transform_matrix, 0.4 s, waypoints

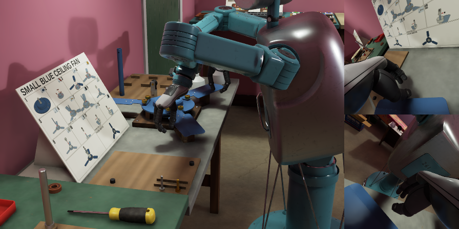R 363 -146 83, 0 0 -100, -94 34 0, 24, tips 15 27 124, 24 66 125, 7 66 125. L 480 207 59, 0 0 -100, -50 -87 0, 24, tips 15 -27 124, 23 -66 126, 7 -66 125. Base. Camera 146 1512 616, 22 -91 -36, -97 -23 -2
right matrix: -0.338 -0.941 0.000 0.363 -0.941 0.338 0.003 -0.146 -0.003 0.001 -1.000 0.083; gripper: 0.024; thumb: 0.015 0.027 0.124; index: 0.024 0.066 0.125; middle: 0.007 0.066 0.125
left matrix: 0.865 -0.502 -0.002 0.480 -0.502 -0.865 -0.004 0.207 0.000 0.005 -1.000 0.059; gripper: 0.024; thumb: 0.015 -0.027 0.124; index: 0.023 -0.066 0.126; middle: 0.007 -0.066 0.125
base: 0.000 0.000 0.000

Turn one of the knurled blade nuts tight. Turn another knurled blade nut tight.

right matrix: -0.333 -0.943 0.000 0.364 -0.943 0.333 0.002 -0.146 -0.002 0.000 -1.000 0.082
left matrix: 0.865 -0.501 -0.001 0.484 -0.501 -0.865 -0.004 0.209 0.001 0.004 -1.000 0.081; thumb: 0.015 -0.027 0.125
